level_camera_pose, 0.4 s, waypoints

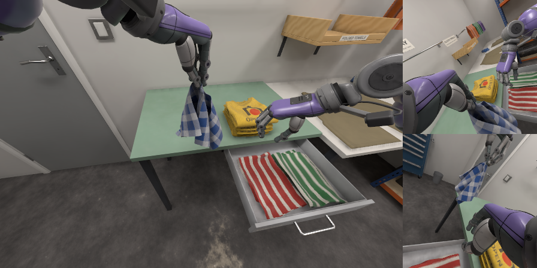R 201 280 273, -8 100 4, -90 -9 42, 27, tips 15 26 124, 21 68 125, 4 68 125, -12 69 121. L -3 125 291, 17 97 18, -65 25 -72, 0, tips 14 -40 125, 22 -50 125, 5 -50 125, -13 -47 121. Base. Head 0 45. Camera 1249, 0 71 71, 100 0 0
R550570318492600504410491542027t500500500i500500500m500500500r500500500 L499531323517597518435525428000t500500500i500500500m500500500r500500500 B500500500 E500500

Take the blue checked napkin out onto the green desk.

Rr499500500 L500531323517597518435525428000t506462480i497523488m500511494 B499514507
